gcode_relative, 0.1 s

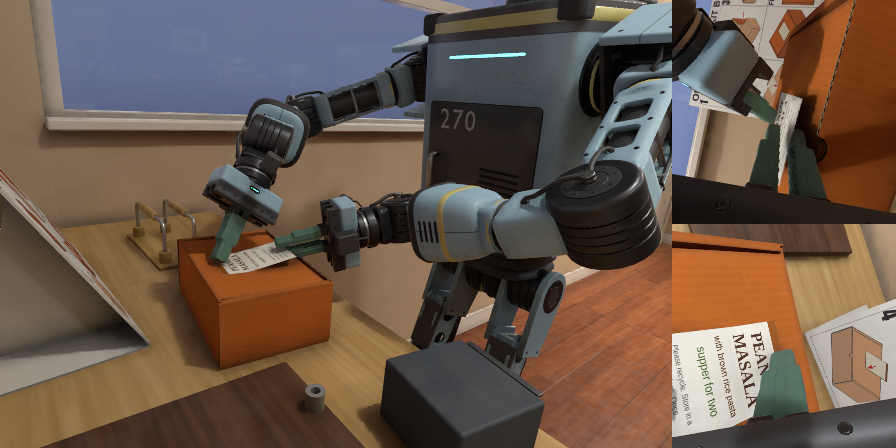R 594 -15 110, 53 39 -76, 83 -4 56, 0. L 496 -6 109, 95 -26 -20, -21 -1 -98, 9. Base. Camera 778 557 346, -53 -79 -29, -84 54 7

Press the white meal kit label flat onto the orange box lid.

T1 G91 G1 X0.0 Y0.0 Z0.0 A0.0 B0.0 C0.0 S0.2
T2 G91 G1 X0.0 Y0.0 Z0.0 A0.0 B0.0 C0.0 S15.0
